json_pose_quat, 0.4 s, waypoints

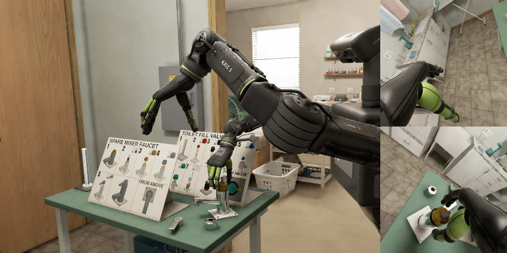R 456 -287 124, 0 0 -100, 58 81 0, 63, tips 16 8 124, 24 86 125, 7 86 125, -10 41 65, -22 40 58. L 569 162 421, 0 0 -100, -100 0 0, 96, tips 15 12 123, 21 -106 124, 4 -106 125, -13 -107 122, -28 -104 102. Base. Camera 425 1043 572, 11 -98 -16, -99 -10 -5
{"right": {"position": [0.456, -0.287, 0.124], "rotation": [0.001, 0.304, 0.953, 0.001], "gripper": 0.063, "thumb": [0.016, 0.008, 0.124], "index": [0.024, 0.086, 0.125], "middle": [0.007, 0.086, 0.125], "ring": [-0.010, 0.041, 0.065], "little": [-0.022, 0.040, 0.058]}, "left": {"position": [0.569, 0.162, 0.421], "rotation": [0.000, 0.707, -0.707, -0.001], "gripper": 0.096, "thumb": [0.015, 0.012, 0.123], "index": [0.021, -0.106, 0.124], "middle": [0.004, -0.106, 0.125], "ring": [-0.013, -0.107, 0.122], "little": [-0.028, -0.104, 0.102]}, "base": [0.000, 0.000, 0.000]}

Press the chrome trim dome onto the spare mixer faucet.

{"right": {"position": [0.456, -0.284, 0.179], "rotation": [0.001, 0.267, 0.964, 0.002], "thumb": [0.015, 0.008, 0.124], "index": [0.024, 0.087, 0.125], "ring": [-0.010, 0.040, 0.066], "little": [-0.021, 0.039, 0.060]}, "left": {"position": [0.568, 0.161, 0.421]}}
